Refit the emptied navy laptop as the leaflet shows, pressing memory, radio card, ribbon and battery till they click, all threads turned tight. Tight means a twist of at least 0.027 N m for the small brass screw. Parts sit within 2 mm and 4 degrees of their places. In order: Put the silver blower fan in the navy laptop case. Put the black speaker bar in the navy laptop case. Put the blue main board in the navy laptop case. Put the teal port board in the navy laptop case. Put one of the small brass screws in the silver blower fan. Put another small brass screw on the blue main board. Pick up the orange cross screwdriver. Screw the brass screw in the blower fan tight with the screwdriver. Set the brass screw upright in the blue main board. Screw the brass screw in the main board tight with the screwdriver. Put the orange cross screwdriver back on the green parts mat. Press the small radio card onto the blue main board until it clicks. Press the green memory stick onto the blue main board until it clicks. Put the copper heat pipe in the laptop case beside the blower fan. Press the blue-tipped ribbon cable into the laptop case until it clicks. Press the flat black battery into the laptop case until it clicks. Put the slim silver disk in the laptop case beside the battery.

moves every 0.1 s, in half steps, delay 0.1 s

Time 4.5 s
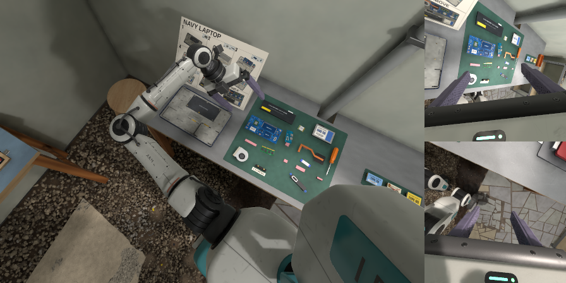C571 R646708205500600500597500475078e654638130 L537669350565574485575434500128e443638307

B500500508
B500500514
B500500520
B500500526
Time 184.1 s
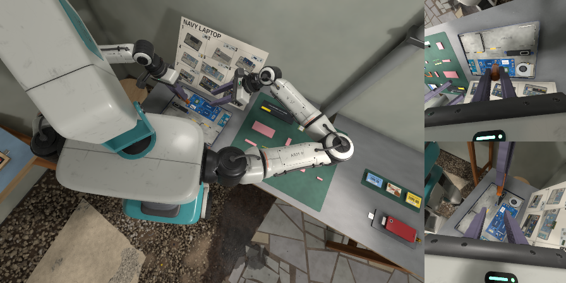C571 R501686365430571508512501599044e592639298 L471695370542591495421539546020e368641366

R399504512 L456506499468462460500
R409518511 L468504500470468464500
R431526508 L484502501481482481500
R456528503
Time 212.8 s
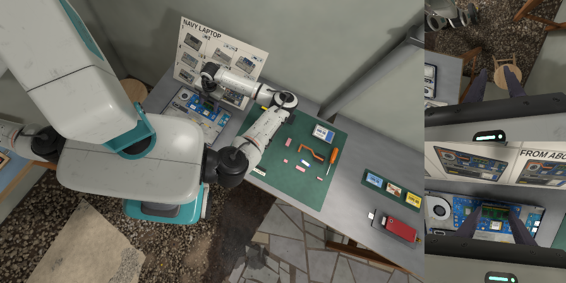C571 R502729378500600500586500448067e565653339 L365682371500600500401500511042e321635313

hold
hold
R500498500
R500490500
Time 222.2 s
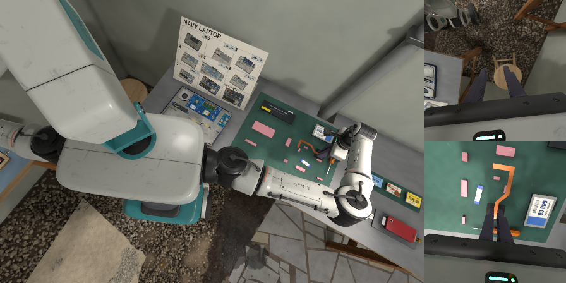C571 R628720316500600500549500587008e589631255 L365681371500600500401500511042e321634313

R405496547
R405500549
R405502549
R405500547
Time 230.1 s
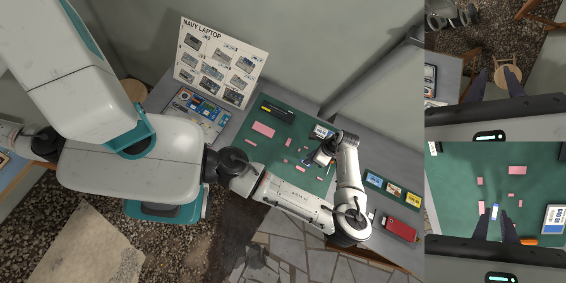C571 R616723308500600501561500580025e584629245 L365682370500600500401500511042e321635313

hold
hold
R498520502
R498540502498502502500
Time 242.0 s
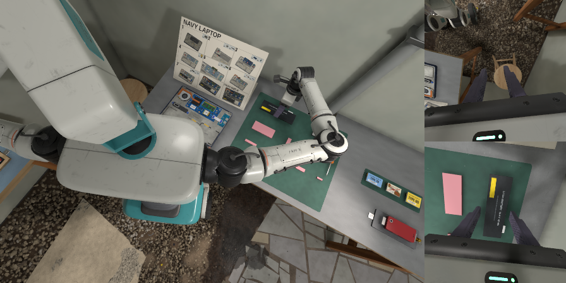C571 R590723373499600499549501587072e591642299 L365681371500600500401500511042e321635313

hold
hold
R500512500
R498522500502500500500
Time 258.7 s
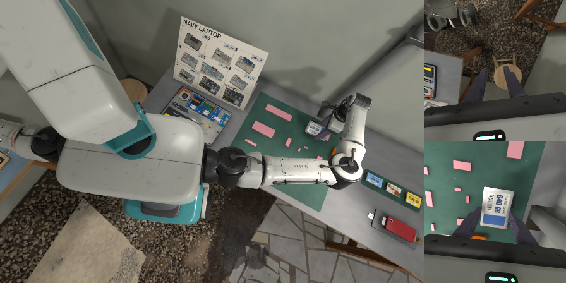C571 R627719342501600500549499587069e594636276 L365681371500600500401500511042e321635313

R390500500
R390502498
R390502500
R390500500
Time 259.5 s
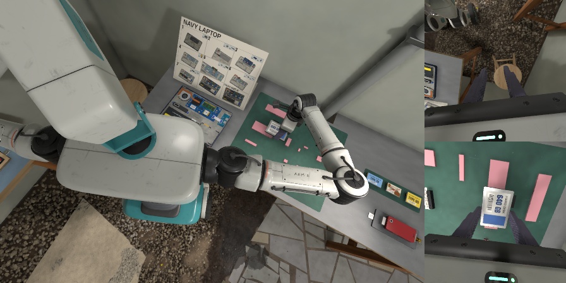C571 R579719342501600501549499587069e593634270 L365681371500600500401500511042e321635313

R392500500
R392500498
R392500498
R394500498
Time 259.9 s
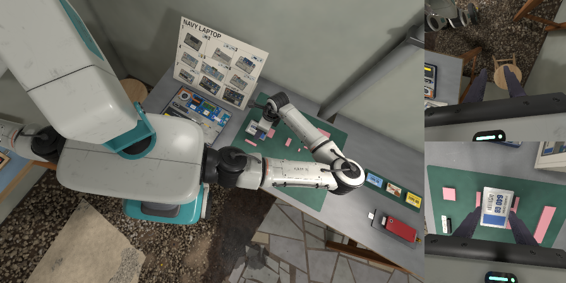C571 R559719341501600501549499587069e594636275 L365681371500600500401500511042e321635313

R394500500500502502500e498518576
R392500500
R394498500
R392500496
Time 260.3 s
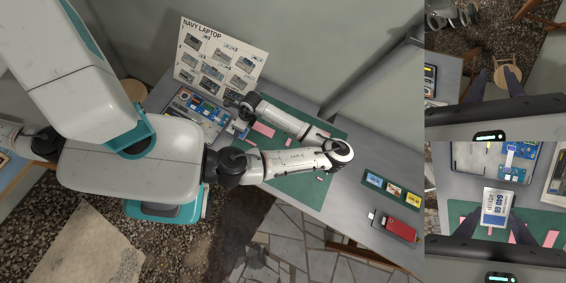C571 R535719341501600501550499587069e593641291 L365681371500600500401500511042e321635313

R392500500
R394502500e450530611
R404510499500502500500e442528603
R416518499e443528585
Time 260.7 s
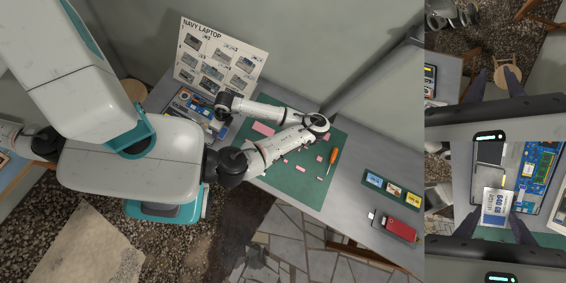C571 R512720341501600501550499587069e584648315 L365681371500600500401500511042e321635313

R444528499
R472534500500500502500
R492522500
hold
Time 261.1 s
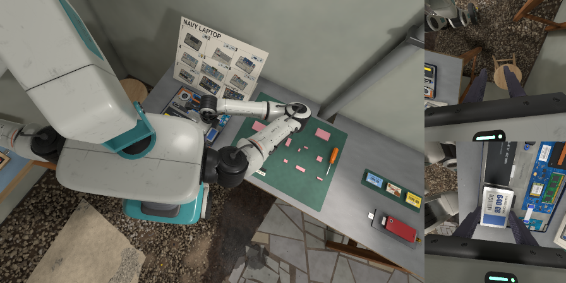C571 R501726341501600500551500586069e575653328 L365682371500600500401500511042e321635313

R500500500
hold
R500500500500500502500
R500498498497500510500
R500498498495500516500
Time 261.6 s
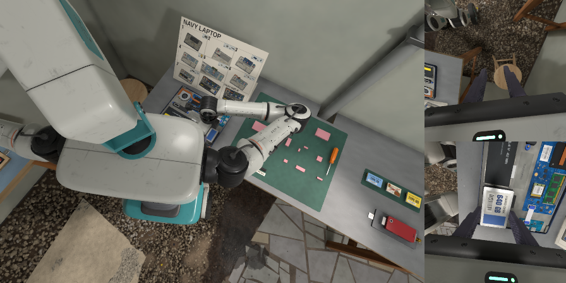C571 R501726341500600500551500586069e575654327 L365682371500600500401500511042e321635313

R500504498495500512500
R500510498
R498510500
R500506500
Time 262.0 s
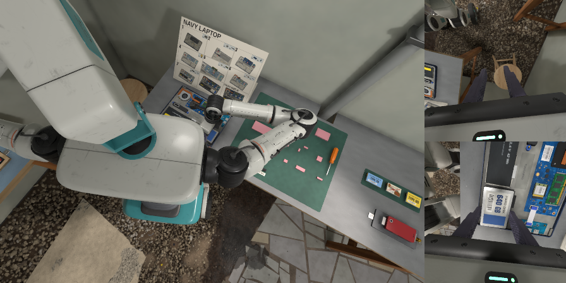C571 R501727340492600497550506586069e579654323 L365681371500600500401500511042e321635313

hold
R504500498
hold
R502502498498500498500
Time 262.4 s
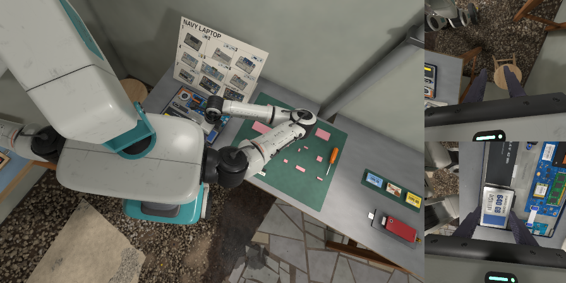C571 R501728340492600498551506586069e579654322 L365681371500600500401500511042e321635313

R500502498496500494500
R500502498496500494500
R502502500496500496500
R502500504
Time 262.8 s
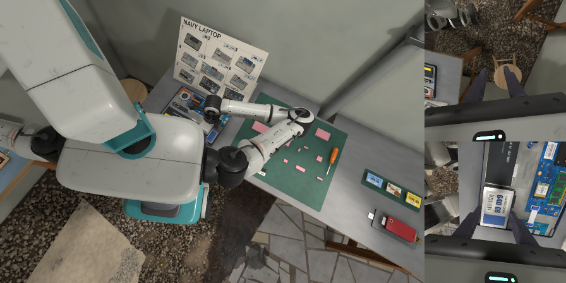C571 R501729340495600496551506586069e577655324 L364682371500600500401500511042e321635313

R504500504500500498500
R502500504502500498500
R502502502504500496500
R500502502506500496500
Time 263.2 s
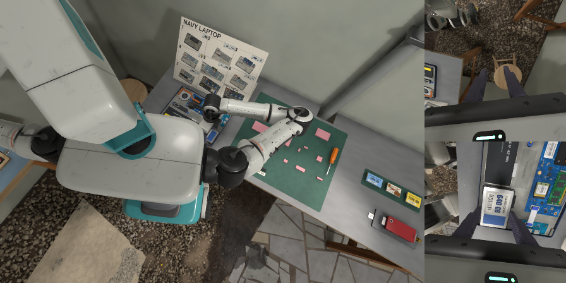C571 R502729340497600495551506586069e577655325 L365681371500600500401500511042e321635313

hold
hold
R500500502500498500510
R500500502500498500504
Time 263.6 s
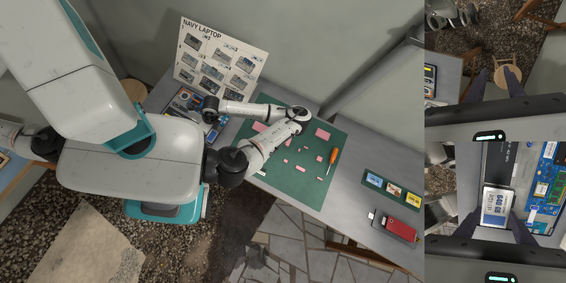C571 R502729340498600497551503586069e576655326 L365681371500600500401500511042e321635313

R500498502
R500490502504500498500
R502480502506500496518
R502474502
R500474500
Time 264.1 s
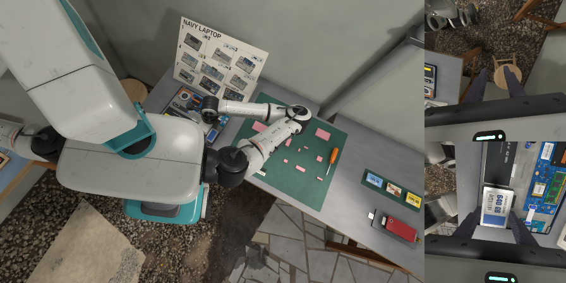C571 R502726341500600500551500586069e576654327 L365681371500600500401500511042e321635313

R500484498
R500494498
hold
hold
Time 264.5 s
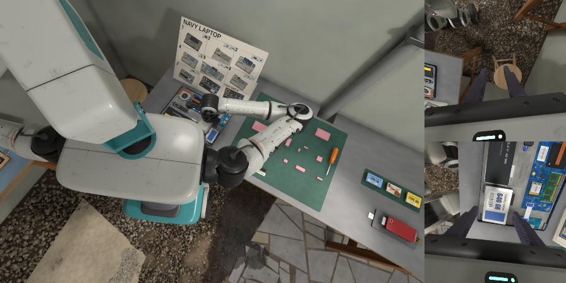C571 R502723341500600500551500586087e576653327 L365681371500600500401500511042e321635313

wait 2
R500504500
R500506500500500500460
R500504500500500500460
R498502500500500500460
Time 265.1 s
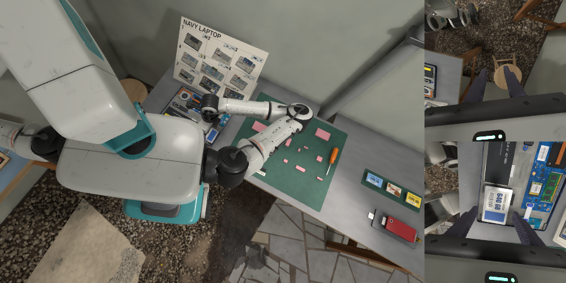C571 R502724341500600500551500586087e576653327 L365681371500600500401500511042e321635313

hold
R500500500
R502500500500500500460
R500500500500500500460
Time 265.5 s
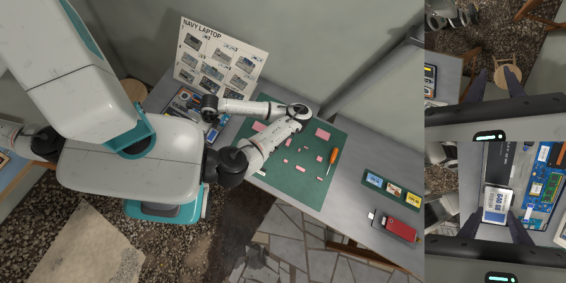C571 R502724341500600500551500586038e576653327 L365681371500600500401500511042e321635313

R500500500500500500470
hold
hold
R498502500
R486516497
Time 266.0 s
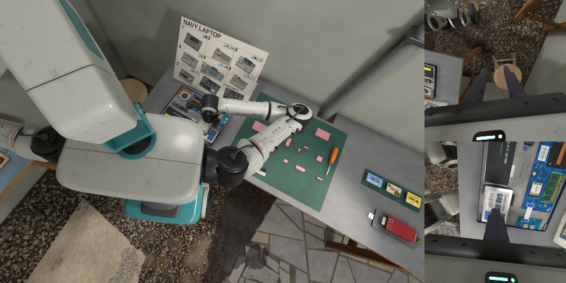C571 R502724341500600500551500586000e576653327 L365681371500600500401500511042e321635313

R476528497
R484524499
R496514500
R500508500
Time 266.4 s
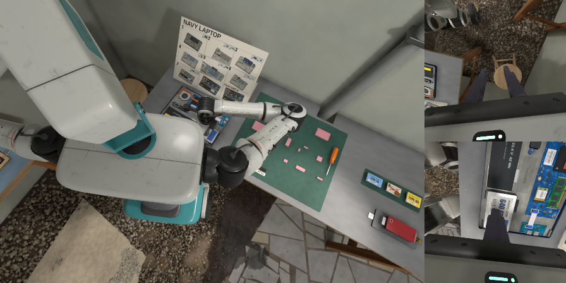C571 R499728340500600500551500586000e573656329 L364682371500600500401500511042e321635313

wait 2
R500506500
R502504500
hold
R502504502
R500504502
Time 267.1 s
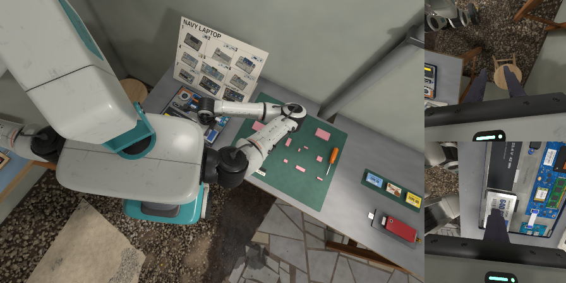C571 R499728340500600500551500586000e573656329 L365681370501600500401500511042e321635313

hold
R498504502
hold
R498504500
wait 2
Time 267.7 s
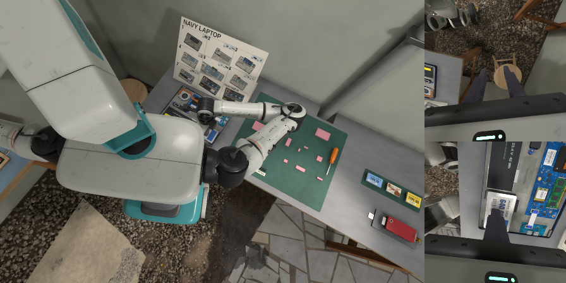C571 R499728340500600500551500586000e573656330 L365681370500600500401500511042e321635313

R500504498
hold
R502504500
hold
R500506500
hold
hold
R500504502
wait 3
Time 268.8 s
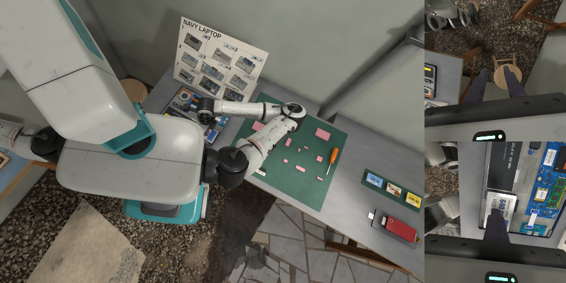C571 R499728340500600500551500586000e573656330 L365681370500600500401500511042e321635313

R498504502
R498504500
hold
R498504498
R500504498
hold
R502504500
hold
R502504502
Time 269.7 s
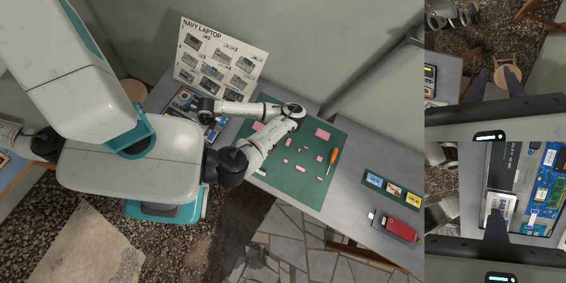C571 R499728340500600500551500586000e573656329 L364681370501600500401500511042e321635313

hold
hold
R500506500
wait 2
R498504502
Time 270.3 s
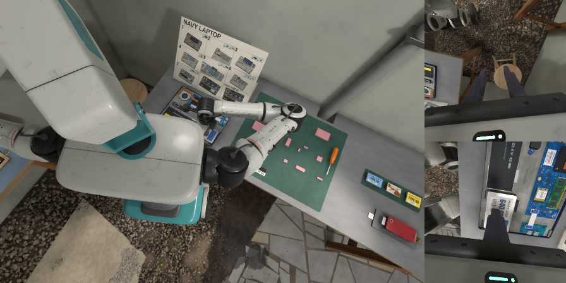C571 R499728340500600500551500586000e573657329 L365681370500600500401500511042e321635313

hold
R498504500
hold
R498504498
R500504498
R502504498
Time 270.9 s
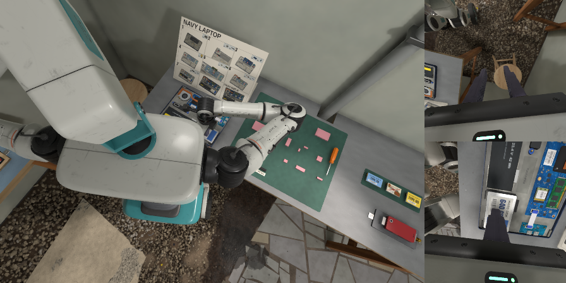C571 R498728340500600500551499586000e572657330 L365681370500600500401500511042e321635313

hold
R504504500
R502504502
hold
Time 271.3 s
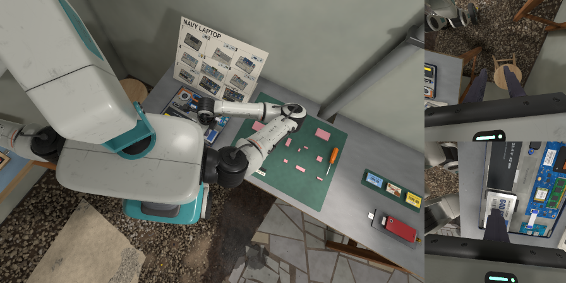C571 R499728340500600500551500586000e573656329 L364681371501600500401500511042e321635313

R500504504
R498504504e498494506
R498504502
hold
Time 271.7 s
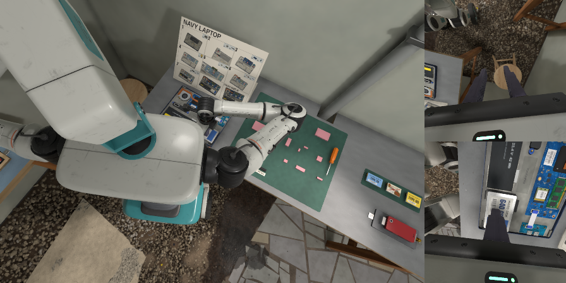C571 R498728340500600500551500586000e572656330 L365681370500600500401500511042e321635313

R500506500
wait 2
R498504498
hold
R500504496
R502504496
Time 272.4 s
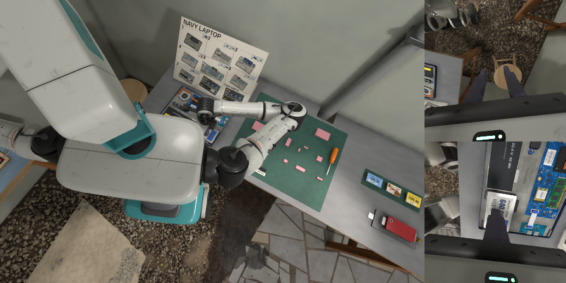C571 R498728340500600500551500586000e572656330 L365681371500600500401500511042e321635313

R504504498
R504504500
R504504502
R502504504
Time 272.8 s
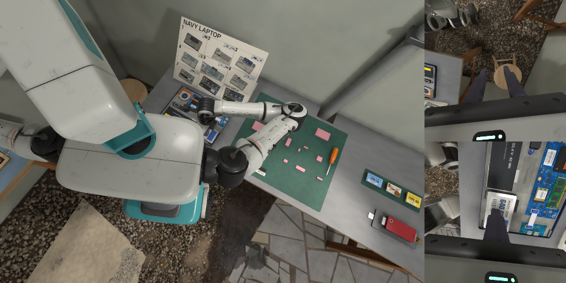C571 R499728340500600500551500586000e573656330 L364681370501600500401501511042e321635313

R500504504
R498504504
R496504502
hold
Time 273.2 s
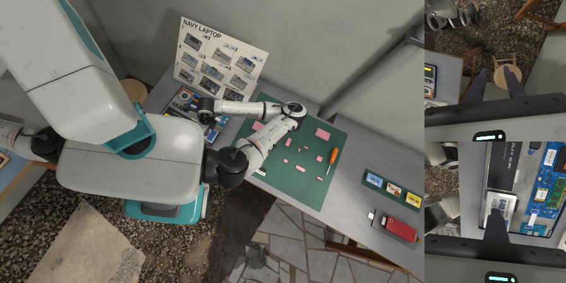C571 R498728340500600500551500586000e573656330 L365681370500600500401500511042e321635313

R498504498
hold
R500504498
R500504500
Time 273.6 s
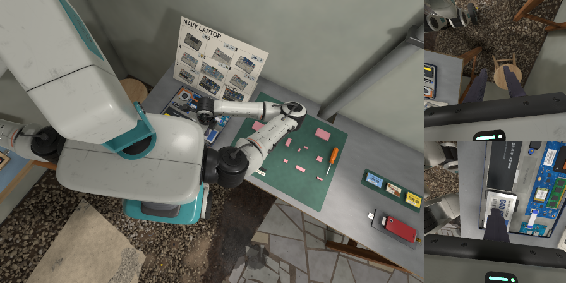C571 R498728340500600500551500586000e573656330 L365681370500600500401500511042e321635313

hold
R500506500
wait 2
R500506498
R498506496
R496506494
R496508492
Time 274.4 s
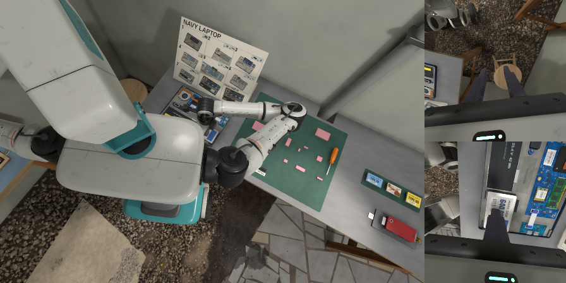C571 R498728340500600501551499586000e572656330 L365681371500600500401500511042e321635313

R496508492
hold
hold
hold
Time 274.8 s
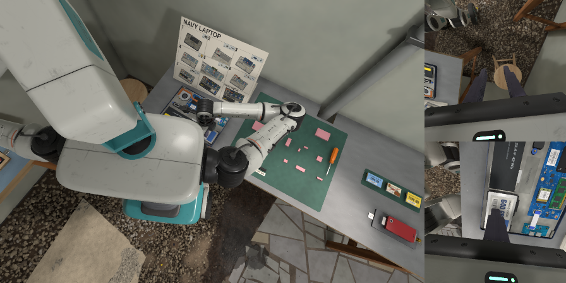C571 R498729339500600500551500586000e572656330 L365682370500600500401500511042e321635313

R500494498
R500482500
R496458504
R487436509500500500540
